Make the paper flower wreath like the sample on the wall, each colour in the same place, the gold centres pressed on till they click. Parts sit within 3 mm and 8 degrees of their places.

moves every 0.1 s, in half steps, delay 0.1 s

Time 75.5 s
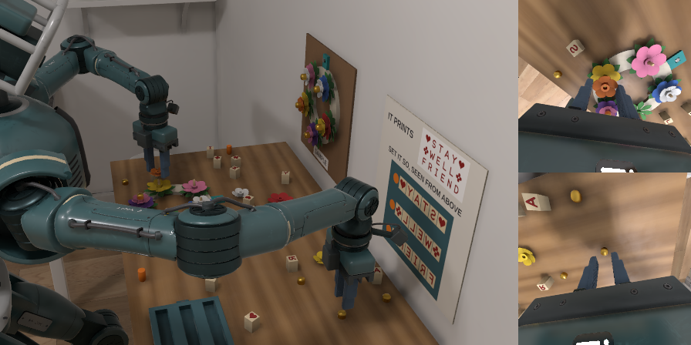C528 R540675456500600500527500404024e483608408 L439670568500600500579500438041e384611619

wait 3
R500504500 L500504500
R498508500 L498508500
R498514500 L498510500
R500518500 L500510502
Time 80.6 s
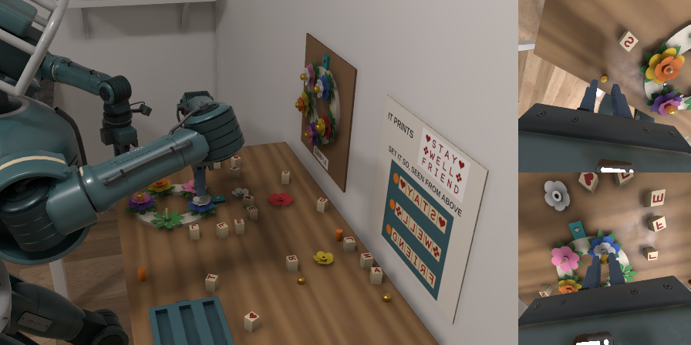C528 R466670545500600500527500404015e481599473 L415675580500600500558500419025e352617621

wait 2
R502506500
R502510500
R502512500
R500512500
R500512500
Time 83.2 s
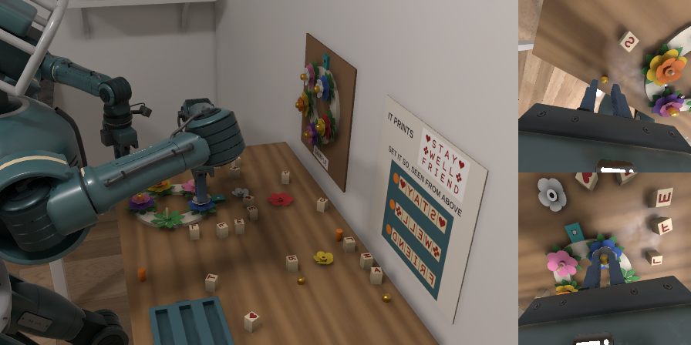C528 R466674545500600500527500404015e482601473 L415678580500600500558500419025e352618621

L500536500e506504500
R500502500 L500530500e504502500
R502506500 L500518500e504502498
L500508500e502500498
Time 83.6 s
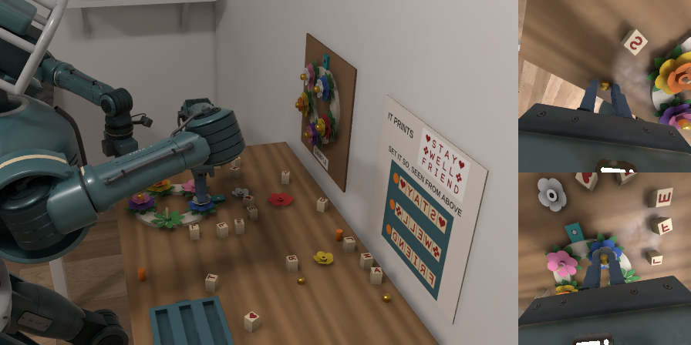C528 R466675545500600500527500404015e482601474 L415684580500600500558500419025e353619621

hold
hold
R500500500500500498510 L500500500500500500484
R500500500500500498509
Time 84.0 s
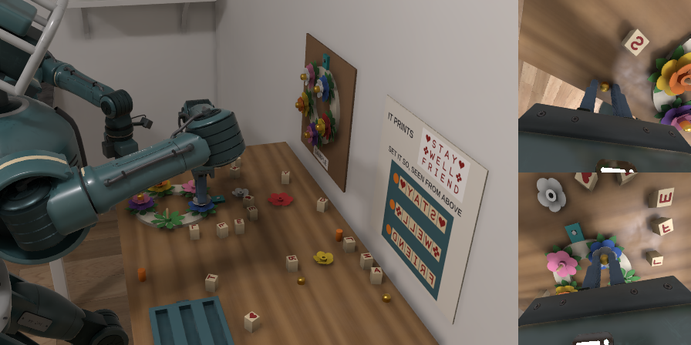C528 R466675545500600500527500404019e482601474 L415684580500600500558500419019e353619621

hold
hold
R500498500 L500498500
R500490500 L500490500500500500494
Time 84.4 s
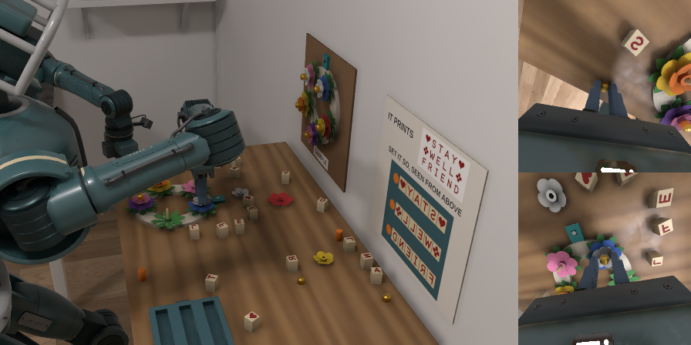C528 R467675545500600500527500404024e482601474 L415684580500600500558500419015e353619621

R504480502500498500500 L500480500
R525470506502494498500 L502462498
R549468514502490496540 L508446495
R576478522504486494540 L527440488
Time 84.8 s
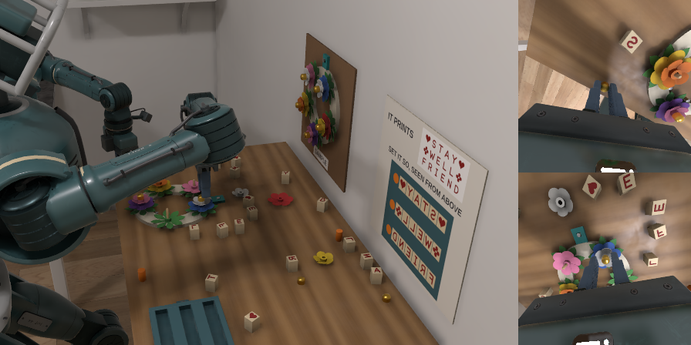C528 R472669547502600501531500405024e482600473 L415676579500600500558500419015e353617621

R593492529503482492540 L546444478
R601500530503480490539 L564466469
R603500530505478490500e494516521 L573486464
R603500530505478490500 L572498466e594478490
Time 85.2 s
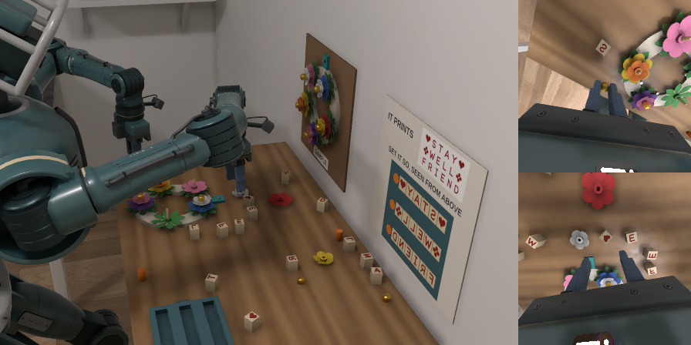C528 R493668553508600505544501410060e481603476 L428668573500600500558500419015e371612621

R601502530505478490500 L562502471e575482488
R590508527505482490500 L546504478e557494487
R574516524503486492500 L531506485
R547524516502490494500 L515506493
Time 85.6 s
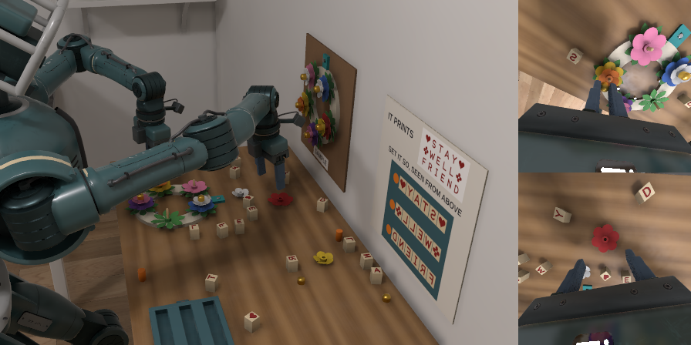C528 R512670559512599509556500417072e478610484 L438669568500600500558500419015e383610619

R525528508502494496500 L506508498
R510522503502496496500
R504514502
hold
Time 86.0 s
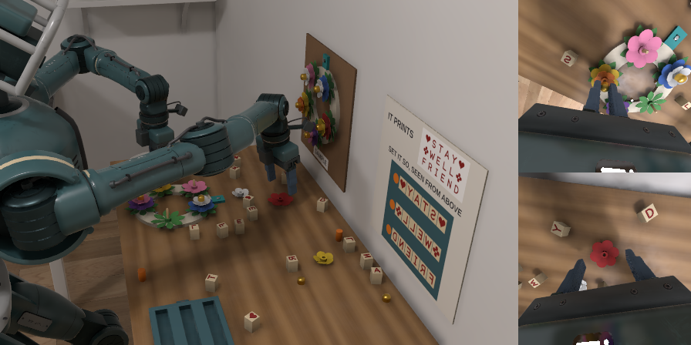C528 R515674560514598510559500419072e477613485 L439670568500600500558500419015e384611619

R500504500
hold
hold
hold
L500508498
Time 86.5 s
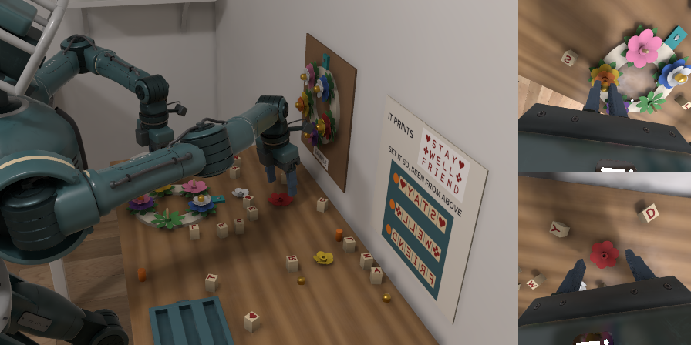C528 R515675560515598510559500419072e477613485 L439670568500600500558500419015e384611619

L500514498
L498514498
L500512500
L500512500
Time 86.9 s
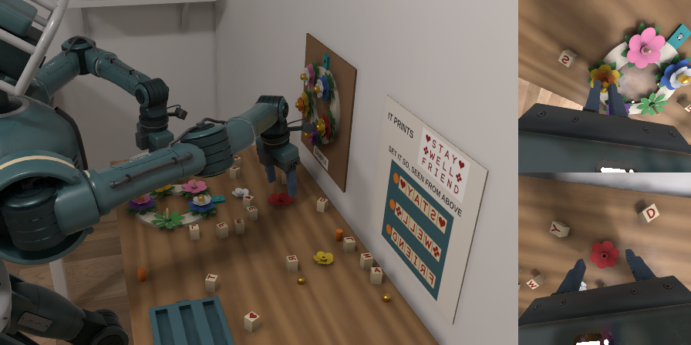C528 R515675560515598510558500419072e477613485 L439673568500600500558500419015e384612619

L500512500
L500512500
L500512500
L500512500
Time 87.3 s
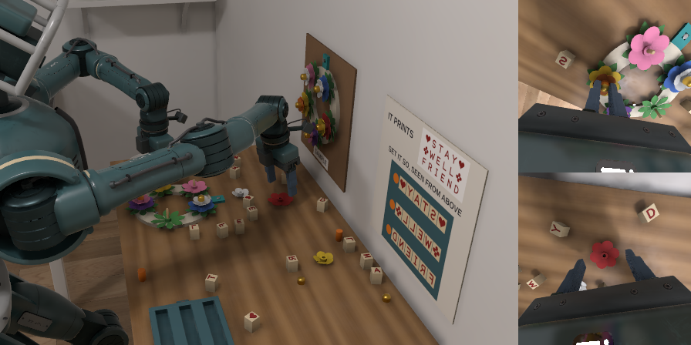C528 R515674560515598510558500419072e477613485 L439675568500600500558500419015e385613619

L500516500
L500516500
L500514500
L500508500500500500504
L500500500
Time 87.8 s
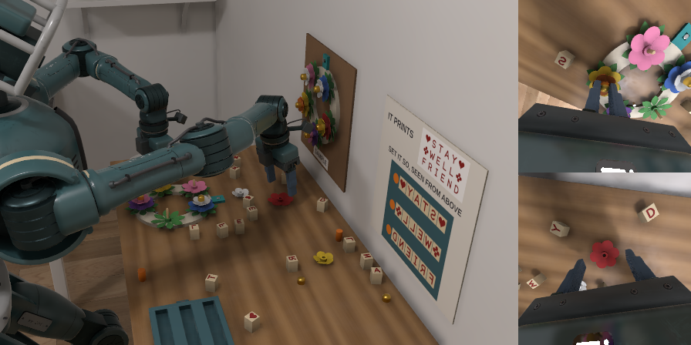C528 R515675560515598510558500419072e477613485 L439675567500600500558500419015e385613619

L500496500
L500494500
R500498500
hold
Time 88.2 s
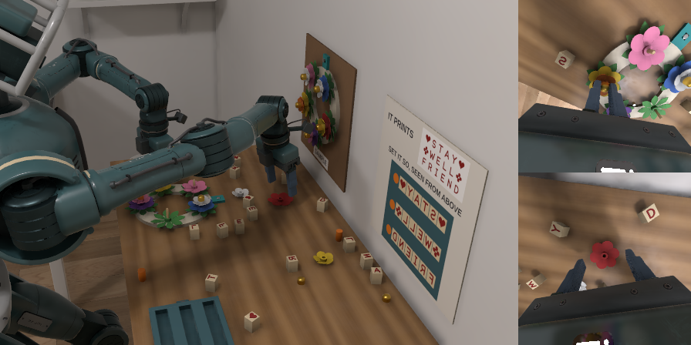C528 R515675560514598510558500419072e477613485 L439674567500600500558500419015e385613619

hold
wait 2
R498514500
R496526502
R496536502
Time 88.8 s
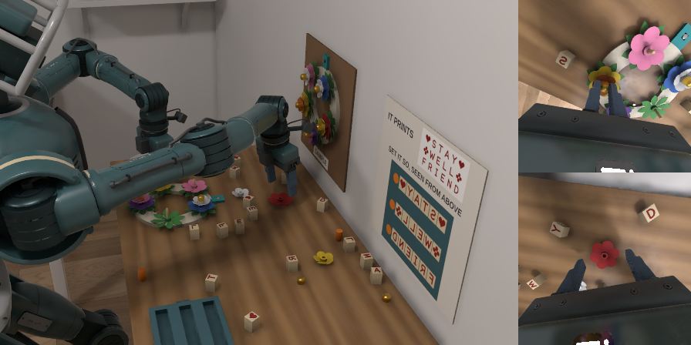C528 R515677560514598510559500419072e477615486 L439674567500600500558500419015e385613619

R498538500
R498530500 L500502500
R500518500 L500504500
R500508500
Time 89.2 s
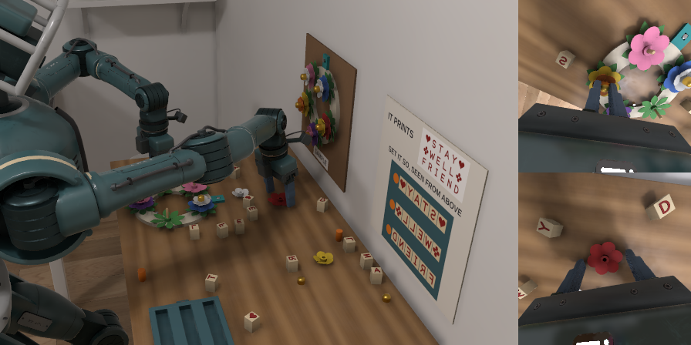C528 R514683560514598510558500419072e477618486 L439675567500600500558500419015e385613619

hold
L500500500
R500500500500500500488 L500500500500500502510
L500500500500500502509
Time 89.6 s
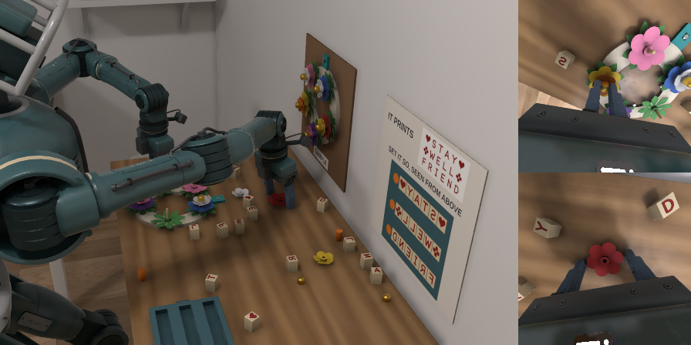C528 R514684560515598510558500419072e477618486 L439675568500600500558500419015e385613619

L500500500500500500500
hold
R500498500 L500498500
R500488500 L500492500
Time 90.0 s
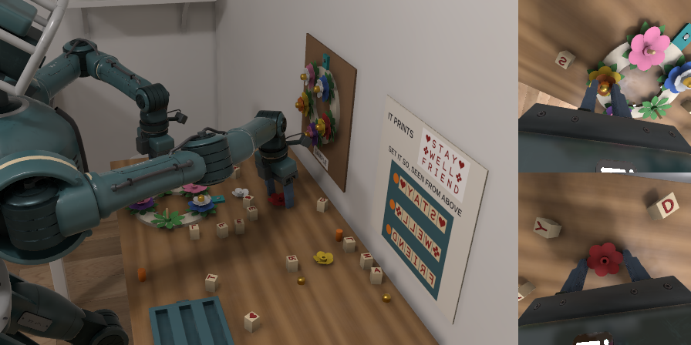C528 R514684560515598510558500419063e477618486 L439675568500600500558500419024e385613619

R498474500 L500482502
R496452498500502500500 L501468516500498500500
R486436495500506500500 L501460534500496500526
R459438483500510502500 L501462556500492500500
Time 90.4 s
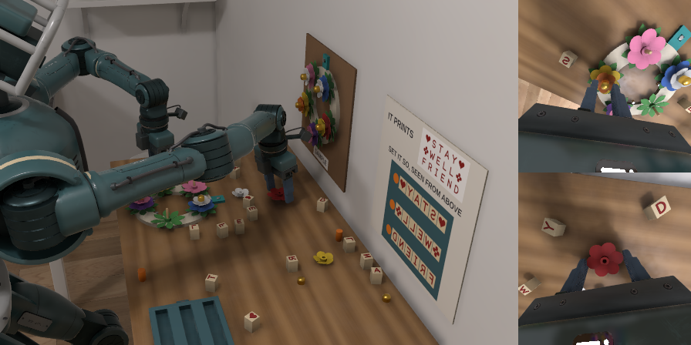C528 R513675559515598510557499418063e478612484 L439669571500600500559500419028e382611619

R427452472500512502500 L502468574500492500500
R409474461500514500500 L502476576500492500500e456492506
R398492458500514500500 L501482568500494500500
R396500456500516502500 L502488550500496500500
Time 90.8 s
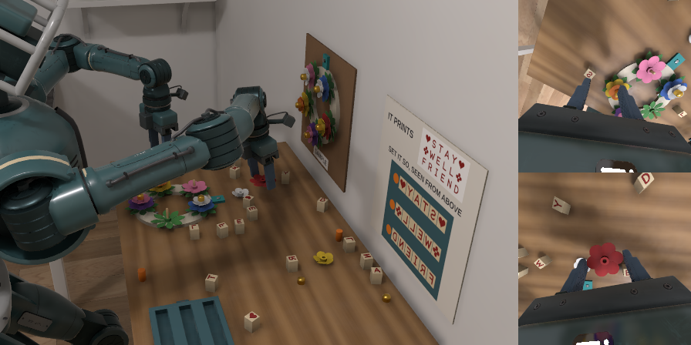C528 R495668552516598509549500413063e482601473 L439663586500600499564499423050e373610621

R398502458498516502500e500464476 L503492534502496500500
R398502458498516502500e495464484 L501496518
R396502458498516502500e493468491
R396500458500516502500e492474497
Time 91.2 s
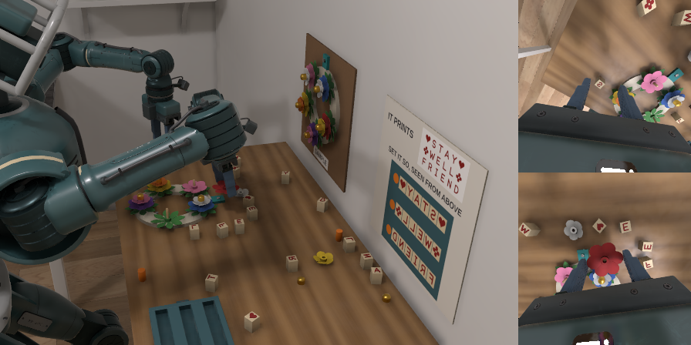C528 R473668543517598507538500408063e482594469 L440662591500600500565500424050e371610621

R398500460500514502500e488474503
R409502463500512502500
R421504468498510500500
R440508477498508500500
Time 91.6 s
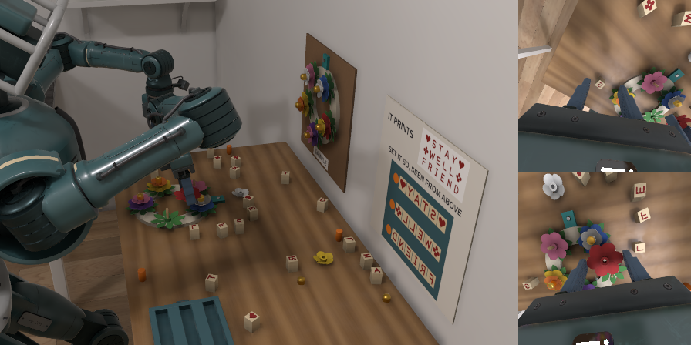C528 R456668536517598506530500405063e479589470 L440662591500600500565500424050e371610621

R459510483
R479510492500502502500
R494510498
R500508500
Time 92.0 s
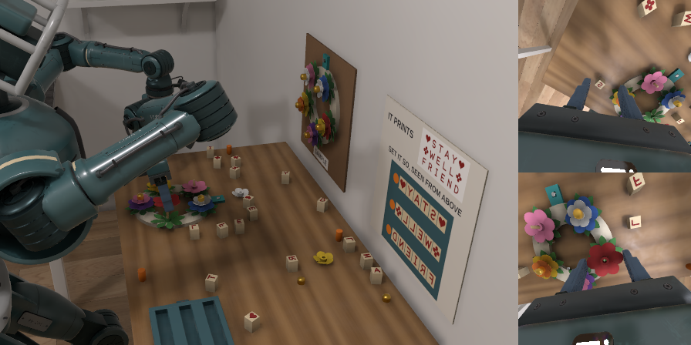C528 R448670533517598505527500404063e478589472 L440662591500600500565500424050e371610621

hold
hold
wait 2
R500504500
R500508500
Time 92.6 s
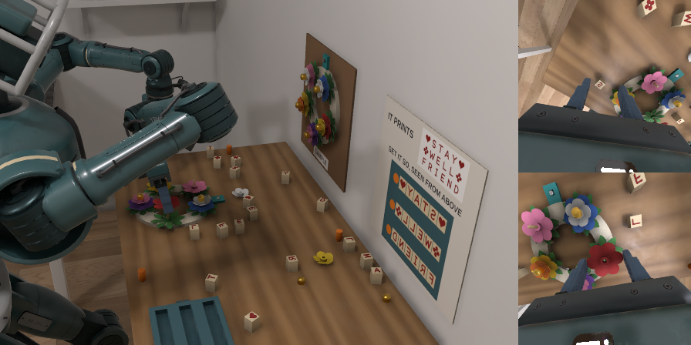C528 R448671533517598505527500404063e478589472 L440662591500600500565500424050e371610621

R500510500
R500508500
R500510498
R500514498
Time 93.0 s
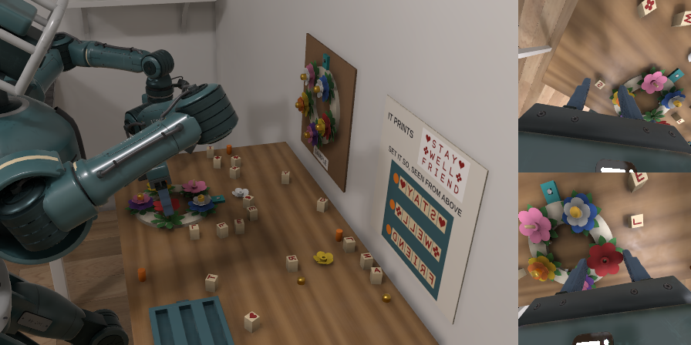C528 R448673533517598505527500404063e479590472 L440662591500600500565500424050e371610621

R500524500
R502530500
R500526500
R500518500500500500507
